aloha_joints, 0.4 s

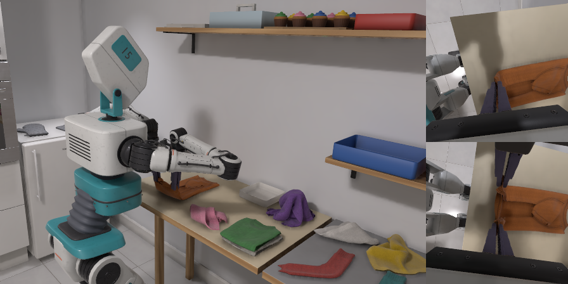R joints 78 34 -78 128 -100 91 1, 343 -58 861, 8 17 -98, 100 0 9, 6. L joints 102 34 -101 128 90 -75 5, 339 73 862, 9 -10 -99, 100 1 9, 6. Torso joints 291. Base. Camera -621 -1211 1514, 69 67 -28, 70 -71 4
[1.779, 0.585, -1.768, 2.237, 1.563, -1.303, 0.080, 0.04, 1.355, 0.595, -1.355, 2.228, -1.747, 1.580, 0.023, 0.05, 0.291, 0.000, 0.000, 0.000]

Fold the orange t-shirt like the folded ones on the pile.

[1.808, 0.583, -1.709, 2.066, 1.684, -1.362, -0.098, 0.03, 1.418, 0.566, -1.298, 2.060, -1.646, 1.616, -0.107, 0.04, 0.291, 0.000, 0.000, 0.000]
